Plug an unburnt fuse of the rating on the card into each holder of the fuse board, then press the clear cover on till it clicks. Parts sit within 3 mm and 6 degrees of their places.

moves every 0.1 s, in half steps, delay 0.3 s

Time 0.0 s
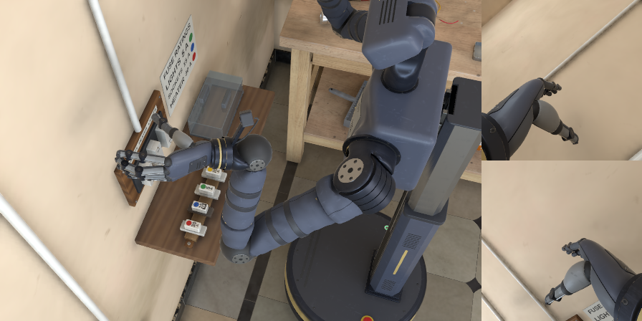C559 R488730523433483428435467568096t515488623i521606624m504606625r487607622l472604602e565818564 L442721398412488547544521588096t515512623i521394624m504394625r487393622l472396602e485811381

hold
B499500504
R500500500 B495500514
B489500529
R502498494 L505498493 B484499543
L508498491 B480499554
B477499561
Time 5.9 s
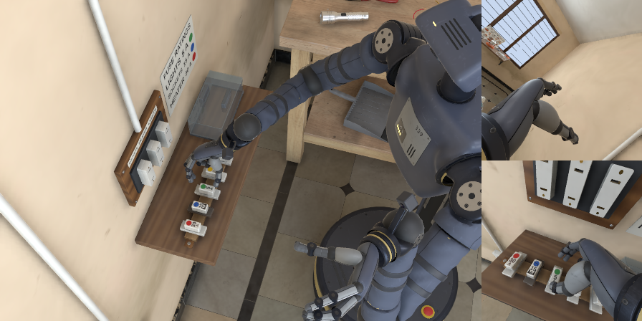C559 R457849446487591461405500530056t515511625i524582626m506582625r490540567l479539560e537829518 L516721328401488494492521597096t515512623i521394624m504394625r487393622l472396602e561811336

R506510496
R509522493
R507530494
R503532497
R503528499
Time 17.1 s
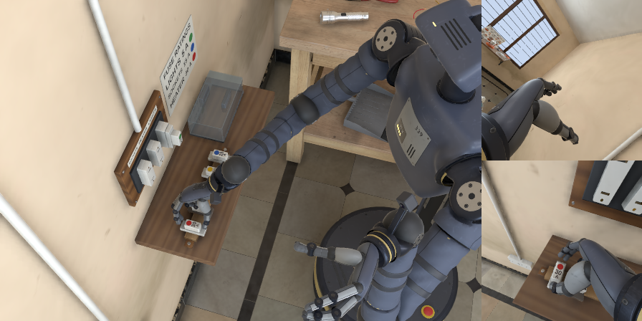C559 R450855416487590458404500529056t515511624i524582626m506582625r490540566l478539559e530829491 L516721328401488494492521597096t515512623i521394624m504394625r487393622l472396602e561812336

hold
hold
hold
hold
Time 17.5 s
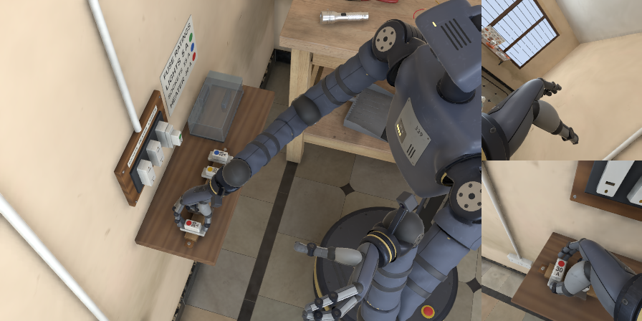C559 R450858416487590458404500529056t515511624i524582626m506582625r490540566l478539559e531830491 L516721328401488494492521597096t515512623i521394624m504394625r487393622l472396602e561811336

Rt500504500i500496500m500496500
Rt500505500i500495500m500495500
Rt500505500i500495500m500495500
Rt500504500i500495500m500495500
Rt500504500i500494500m500495500
Rt500504500i500494500m500495500
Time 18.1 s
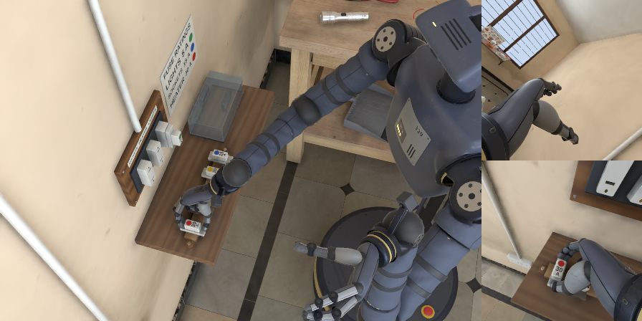C559 R450858417487590458404500529049t515514625i524579626m506578625r490540566l478539559e531830491 L516721328401488494492521597096t515512623i521394624m504394625r487393622l472396602e561812336

Rt499500500i500494500m500495500
Rt500509499i499496499m500496499
Rt502527493i498488497m499489496r500501498l501501498
R500500500t504543485i497482494m499483493r500500497
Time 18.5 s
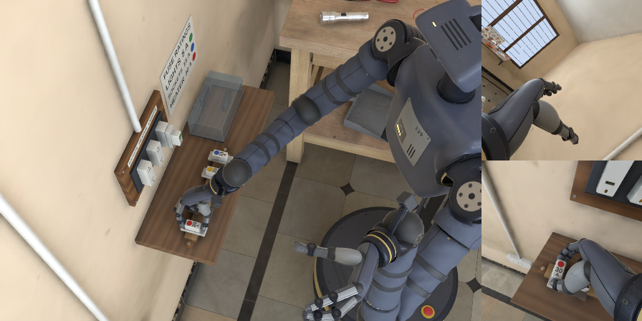C559 R450858417487590458404499529041t515517625i524573626m506574626r490540566l478539559e531830491 L516721328401488494492521597096t515512623i521394624m504394625r487393622l472396602e561812336

R500496500t505544483i498479494m499481492l501501497
R500478500t505545482i498476493m499478492r500500497
R500458500499502502500t505544482m499478491r500500497l500500498
R504442506507502514500l500500498e492492509
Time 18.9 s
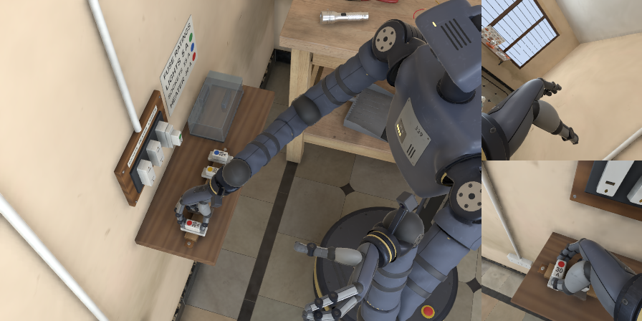C559 R450858417487590458404500529038t515520624i523572625m506572625r490540564l479540557e531830491 L516721328401488494492521597096t515512623i521394624m504394625r487393622l472396602e561812336

R509434510513502530500m500478491r500500497l500500498e495496517
R512436514518506545500e505504519
R513442516522506555500r500501497l500501498
R512450518525506559500
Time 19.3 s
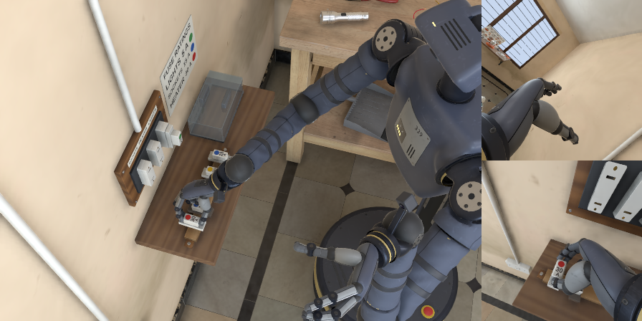C559 R450848417479590462405491530037t515520624i524572625m505572625r490540561l479540555e530828492 L515721328401488494492521597096t515512623i521394624m504394625r487393622l472396602e561811336

R512456518525506559500
R510460522525506559500r499501499l500501498e507504525
R509464524525506559500e503500528
R509464525524506560500e502498525
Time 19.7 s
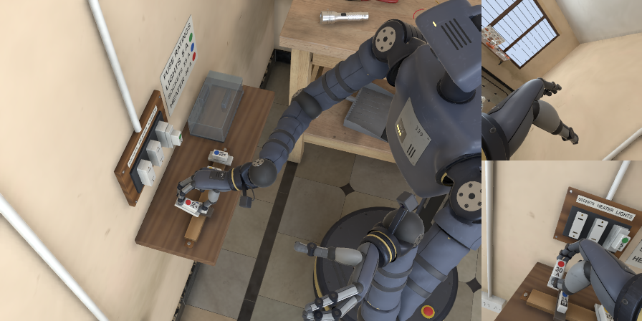C559 R451835422442579478419448529037t515520624i524572625m506572625r491541558l479541553e532830496 L516721328401487494492521597096t515512623i521394624m504394625r487393622l472396602e561812336

R508464527524506560500r500501499e500496526
R504464532525506559500e493492527
R499464537523506558500e488486528
R491468540520506550500
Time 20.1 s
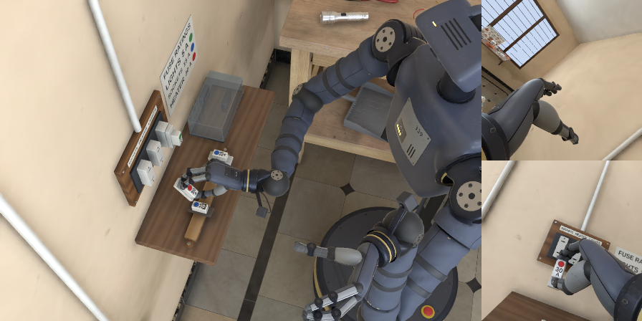C559 R452827427415552493447417520037t515520624i524572625m506572625r490542557l478542551e533830502 L515721328401488494492521597096t515512623i521394624m504394625r487393622l472396602e561812336

R485470539517504542500
R478476532510502526500
R475488522504502511500
R479494513
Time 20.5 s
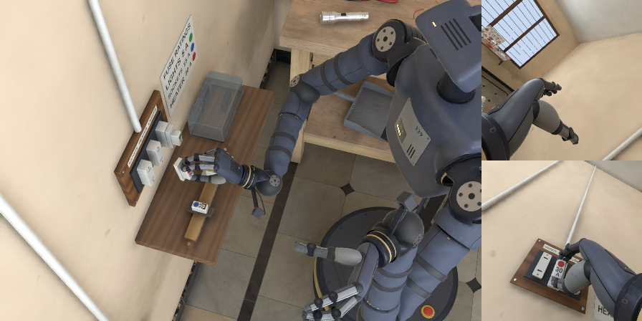C559 R451817436400509503491400504037t515520624i524572625m506572625r490542556l478542551e531828508 L515721328401488494492521597096t515512623i521394624m504394625r487393622l472396602e561811336

R484498506
R489498504500500500500
R495500502
R497500501
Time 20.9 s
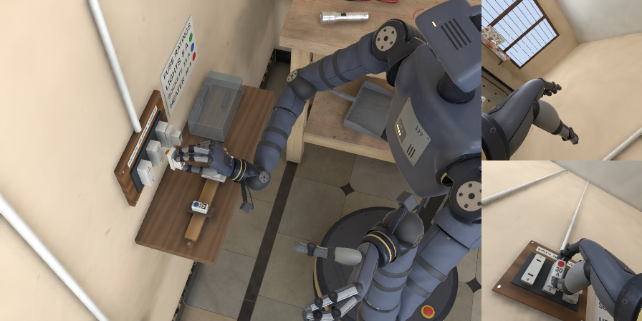C559 R446814441400500504500400500037t515520624i524572625m506572625r490542556l478542551e529825510 L515721328401488494492521597096t515512623i521394624m504394625r487393622l472396602e561812336

hold
hold
R494498504
R489498506501498503500
R487498505
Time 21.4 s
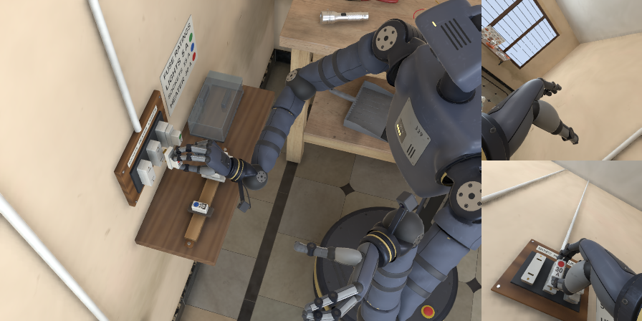C559 R445814441400500504500400500037t515520624i524572625m506572625r490542556l478542551e528825510 L515721328401488494492521597096t515512623i521394624m504394625r487393622l472396602e561812336

R490500502
R493500501
R496498498
R497498497500498500500
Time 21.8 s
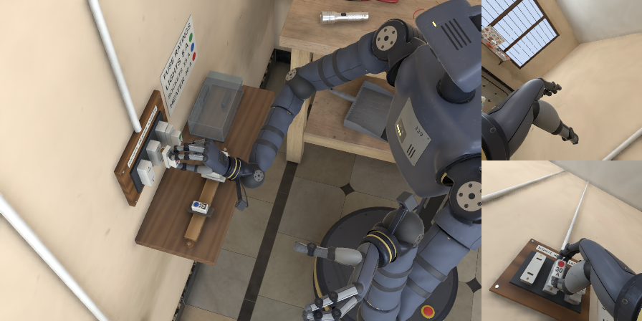C559 R443814442400499503501400500037t515520624i524572625m506572625r490542556l478542551e528824510 L516721328401488494492521597096t515512623i521394624m504394625r487393622l472396602e561812336

R498500499500494500500
R498500506500486500500
R495500511500482500500
R491500516500480500500
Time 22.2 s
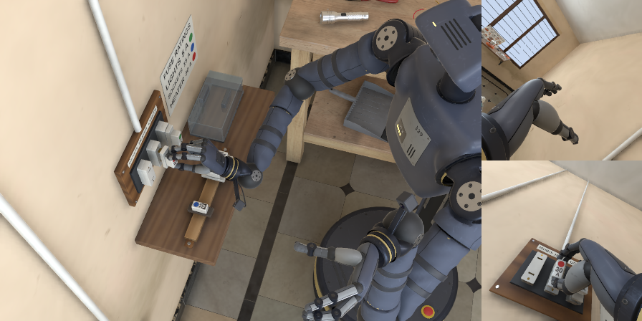C559 R441814441400499503501400500037t515520624i524572625m506572625r490542556l478542551e527824510 L516721328401488494492521597096t515512623i521394624m504394625r487393622l472396602e561812336

R487498516500480500500
R483500514500488500500
R479500513500494500500
R473502512
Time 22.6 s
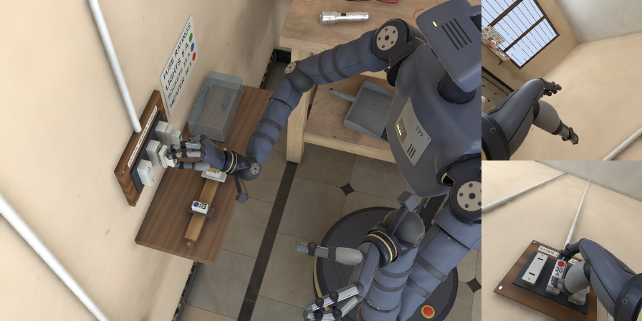C559 R441814443400499490501400500037t515520624i524572625m506572625r490542556l478542551e527821516 L516721328401487494492521597096t515512623i521394624m504394625r487393622l472396602e561812336

R471502511
R472504510
R476504509 L490502502
R483502508
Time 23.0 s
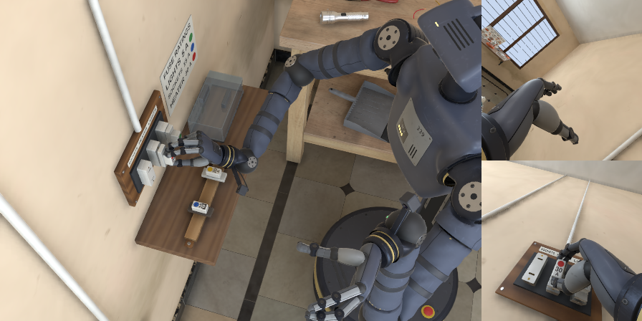C559 R440814444401499483501400500037t516520624i524572625m507572625r490542556l478542551e527819519 L517721328401487494492521597096t515512623i521394624m504394625r487393622l472396602e561812336

R490500502
R498500499
R504500500
R505498498
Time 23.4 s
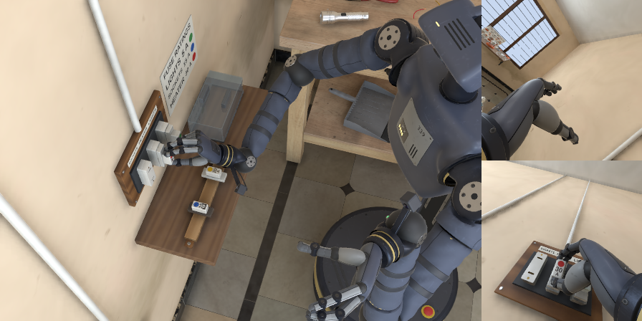C559 R439814445401499483501400499037t516520624i525572625m507572625r490542556l478542551e527819519 L517721328401487494492521597096t515512623i521394624m504394625r487393622l472396602e561812336

R505498498
hold
hold
Rt502524494i498488497m500489496
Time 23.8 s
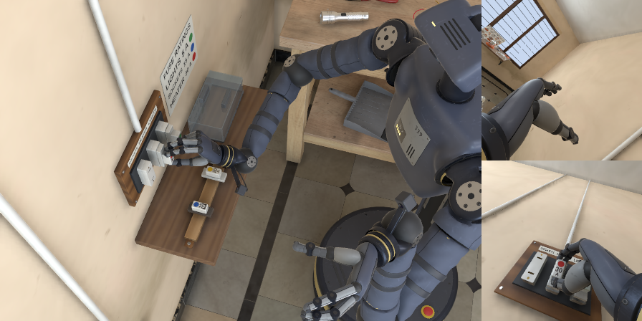C559 R439814444401500484500400500037t516520624i524572626m506572625r490542556l478542551e527820519 L515721328401488494492521597096t515512623i521394624m504394625r487393622l472396602e561812336

R503500499t500499500i500499500m500499500
Rt500499500i500501500m500501500
R507500499t500498500i500503500m500503500
R519502497t500498500i500504500m500504500
R537504496499500497500t500493500i500508500m500508500r500499502l500499501e510504513
R553508503497502486500t500492500i500508500m500508500r500497503l501497503e520506528
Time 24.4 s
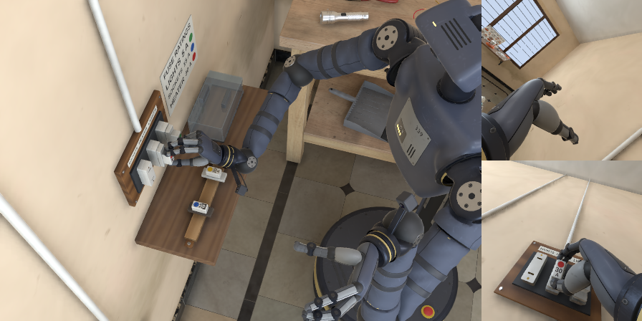C559 R440814444401499484501400500041t516517625i524573626m507573625r490542556l478542551e527820519 L515721328401487494492521597096t515512623i521394624m504394625r487393622l472396602e561812336

R562512514496506470500t500495500i500505500m500505500r500498506l500499504e531510539
R558516527494508454500t500499500l500499503e537508546
R550520535492508444500t499501500r500500503l500499506e533504545
R542524538491510440500r500500502e525496539
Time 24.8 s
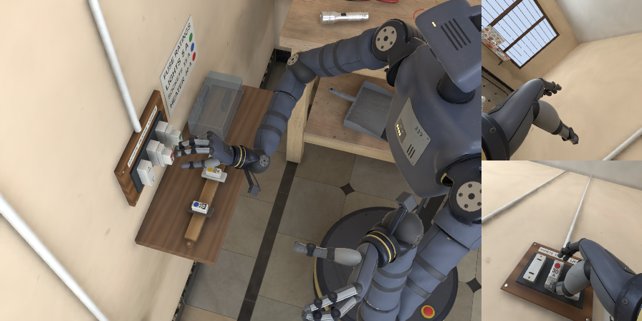C559 R449816445401507485492400501057t516510625i524582626m507582625r490540558l478540553e530821522 L515721328401488494492521597096t515512623i521394624m504394625r487393622l472396602e561812336

R533524538490510437500t500501500r500500502e513490530
R525524537491510435500t500501500r500500502e504486526
R521528537491510435500r500500502e498484521
R516530538490510437500r500500502e495480517
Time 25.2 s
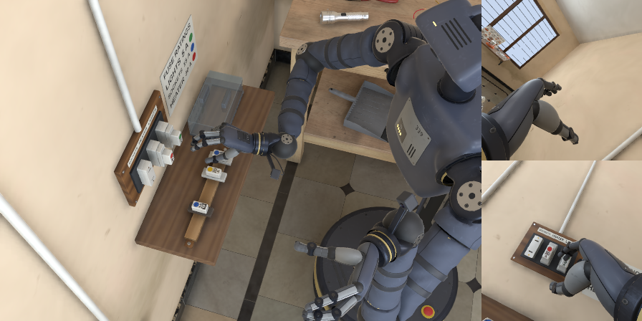C559 R460822453413548490452413510057t515510625i524583626m507582625r490540563l478539559e537821532 L516721328401487494492521597096t515512623i521394624m504394625r487393622l472396602e561812336

R513534540493508436500e493478517
R510540542493508436500e493478517
R508544543490510437500e492478514
R504550541492510442500
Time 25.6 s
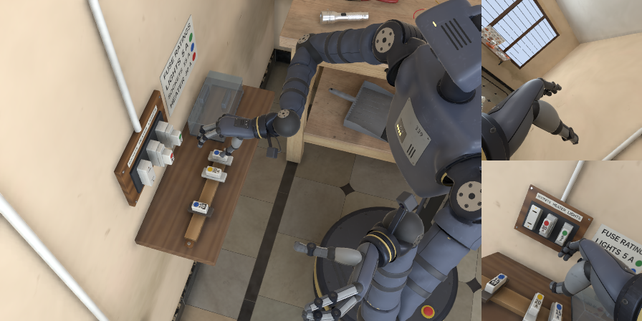C559 R465829460439579490421442519056t515511625i524583626m507582625r490540565l478539559e537818537 L515721328401488494492521597096t515512623i521394624m504394625r487393622l472396602e561812336

R499554537495506452500
R496548524496504470500
R494538515497502486500
R498522506
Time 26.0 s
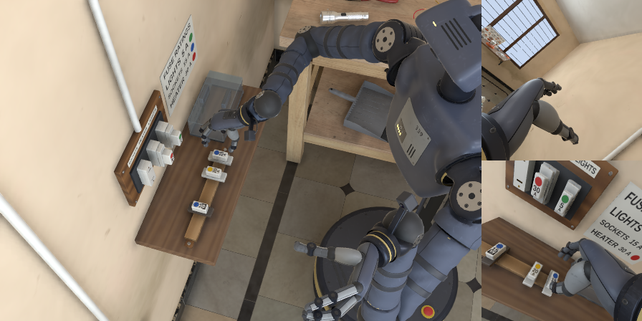C559 R468839469481597487405485528056t515511625i524583626m507582625r490540566l478539559e536813540 L515721328401487494492521597096t515512623i521394624m504394625r487393622l472396602e561812336

R499508502
R500502500500502500500
hold
R500500500500500500500
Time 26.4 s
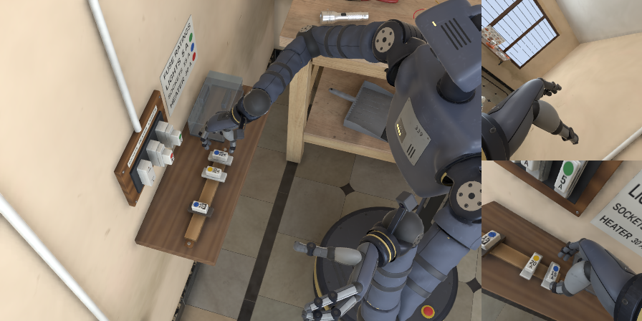C559 R468848473495599485404500529056t515511625i524583626m507582625r490540566l478539559e537814541 L515721328401488494492521597096t515512623i521394624m504394625r487393622l472396602e561812336

hold
R500502500
R500514500
R497528501
R497534501
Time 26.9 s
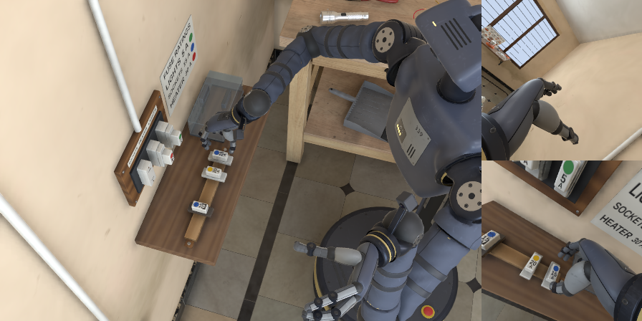C559 R468848473495599485405500530056t515511625i524583626m507582625r490540566l478539559e537814541 L515721328401488494492521597096t515512623i521394624m504394625r487393622l472396602e561812336

R500534500
R500528500
R500520500
R502512501
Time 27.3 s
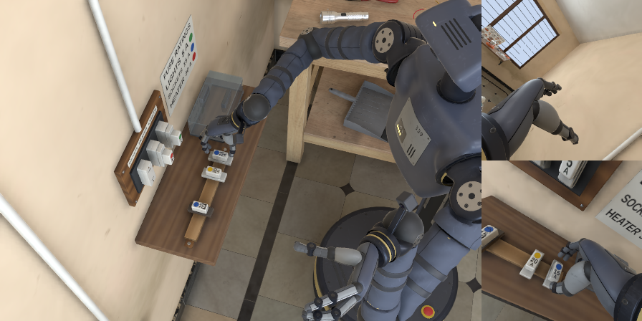C559 R467854473495599485405500530056t515511625i524583626m507582625r490540566l478539559e538815541 L515721328401488494492521597096t515512623i521394624m504394625r487393622l472396602e561812336

hold
hold
hold
hold
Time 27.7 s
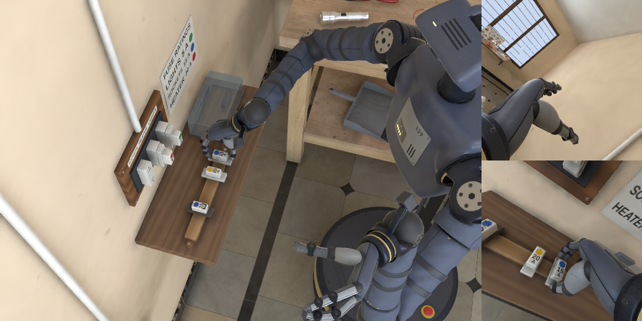C559 R467858473495599485405500530056t515511625i524583626m507582625r490540566l478539559e539817540 L515721328401488494492521597096t515512623i521394624m504394625r487393622l472396602e561812336

Rt500504500i499496500m500496500
Rt500505500i499495500m500495500
Ri500495500m500495500
Rt500504500i500495500m500495500
Rt500504500i500494500m500495500
Rt500504500i500494500m500495500
Rt500504500i500494500m500495500
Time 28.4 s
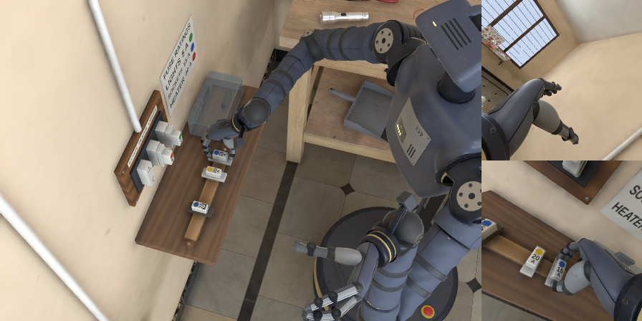C559 R467858473495599485405500530049t515515625i523579626m507579625r490540566l478539559e539817540 L515721328401488494492521597096t515512623i521394624m504394625r487393622l472396602e561812336

Rt500508499i500495499m500497499
Rt502526494i499488497m499490497r500501498l501501498
Rt504542485i498481494m499483493r500500497
R500496500t505544482i497478493m499480492l501501497
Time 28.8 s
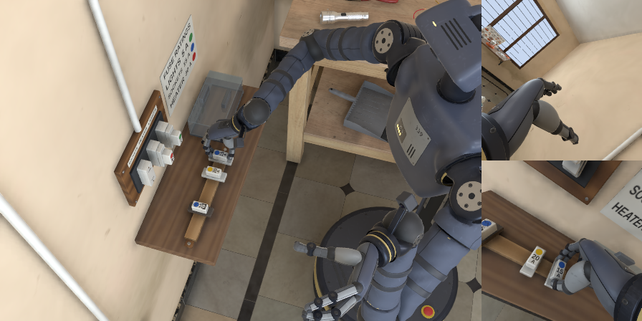C559 R467858473495599485405500530041t515517625i524573626m507573626r490540566l478539559e539817540 L515721328401488494492521597096t515512623i521394624m504394625r487393622l472396602e561812336

R501478498t505545481i497476492m499478491r500500497
R498454495501500503500t505544482i497475492m499477491r500500497l500500498e484484502
R497432477505502513500r500500497l500500498
R498420460510504526500r500500497l500500498
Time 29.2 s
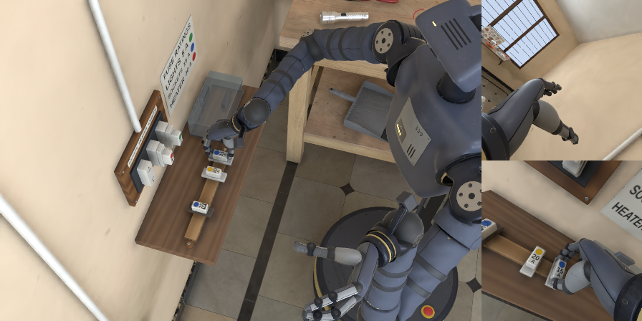C559 R467858473495599485405500530038t515520624i524572626m506573625r490540563l479540557e539817540 L515721328401488494492521597096t515512623i521394624m504394625r487393622l472396602e561812336

R496424444517504542500
R494434434523506553500r500501497l500501498
R493446430525506559500
R491456431526506561500e471514426
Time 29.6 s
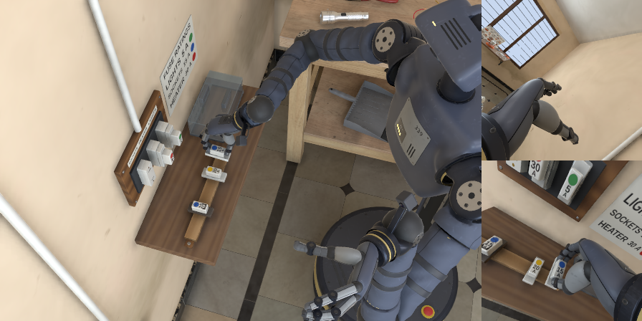C559 R467847470488599488405492531037t515520624i523572626m506572625r490540560l479540555e535815537 L515721328401488494492521597096t515512623i521394624m504394625r487393622l472396602e561812336

R489462434526506561500r500501499l500501498e474510428
R487466435525506563500e478508425
R485470435525506563500e481504424
R479470432525506563500r499501499e489510419
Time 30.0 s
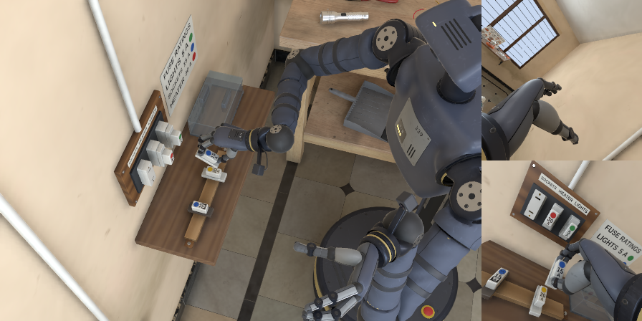C559 R464832456450586506418450529037t515520624i523572626m506572625r490541557l478541553e528819521 L515721328401488494492521597096t515512623i521394624m504394625r487393622l472396602e561812336

R474470430524506560500e497512411
R467474429525506559500
R457474433521504553500
R448476445517504542500
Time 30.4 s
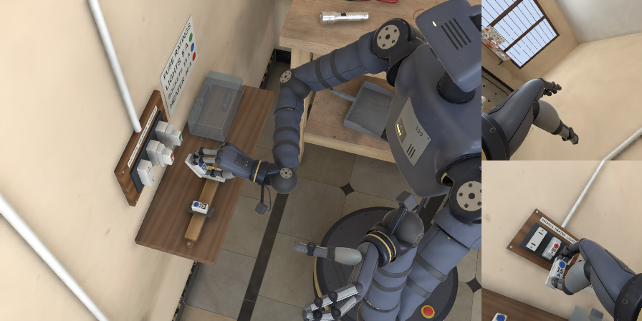C559 R458823441414545525458411517037t515520624i523572626m506572625r490542557l478542551e524821504 L515721328401488494492521597096t515512623i521394624m504394625r487393622l472396602e561812336

R448484469509502524500
R456492492504500506500
R470498504
R483498508500500500500
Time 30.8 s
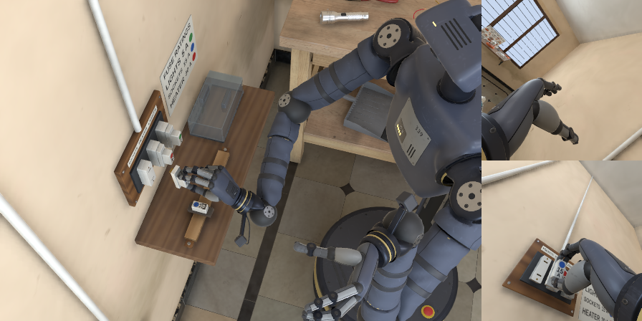C559 R450816427406507532493400503037t515520624i523572626m506572625r490542556l478542551e522819483 L515721328401488494492521597096t515512623i521394624m504394625r487393622l472396602e561812336

R491500505
R493500501
hold
R499500502
